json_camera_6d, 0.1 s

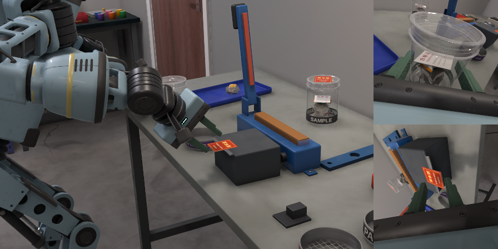R 49 31 1066, 62 46 64, -63 78 5, 35. L -35 -64 1443, 90 29 -33, -42 35 -84, 81. Base. Camera 527, -6 -93 -37
{"right": {"position": [0.049, 0.031, 1.066], "rotation": [0.479, 0.432, -0.764, -0.626, 0.778, 0.048], "gripper": 0.035}, "left": {"position": [-0.035, -0.064, 1.443], "rotation": [0.128, -0.889, -0.439, -0.421, 0.352, -0.836], "gripper": 0.081}, "base": [0.000, 0.000, 0.000]}

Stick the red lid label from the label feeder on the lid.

{"right": {"position": [0.055, 0.037, 1.073], "rotation": [0.477, 0.433, -0.765, -0.626, 0.778, 0.051], "gripper": 0.035}, "left": {"position": [-0.035, -0.064, 1.443], "rotation": [0.129, -0.889, -0.439, -0.424, 0.351, -0.835], "gripper": 0.075}, "base": [0.000, 0.000, 0.000]}
